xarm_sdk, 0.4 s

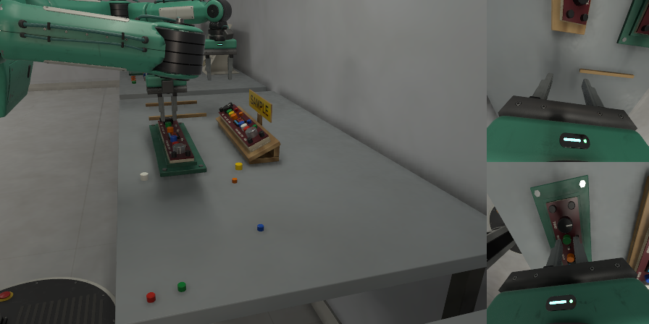R 481 132 864, 0 0 -100, 100 0 0, 23. L 677 311 944, 0 0 -100, -100 7 0, 60. Base. Camera 374 -1029 1179, 26 89 -37, 96 -28 0
right.set_servo_cartesian([480.6, 132.1, 864.2, 179.9, 0.0, 89.9])
right.set_gripper_position(175)
left.set_servo_cartesian([677.4, 311.1, 943.7, -179.9, 0.2, -93.8])
left.set_gripper_position(461)
base.move(0.0, 0.0, 0.0)

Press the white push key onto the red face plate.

right.set_servo_cartesian([463.3, 76.0, 877.0, 180.0, 0.0, 89.9])
right.set_gripper_position(243)
left.set_servo_cartesian([677.2, 310.8, 943.6, -179.9, 0.4, -93.8])
base.move(0.0, -0.1, 0.0)
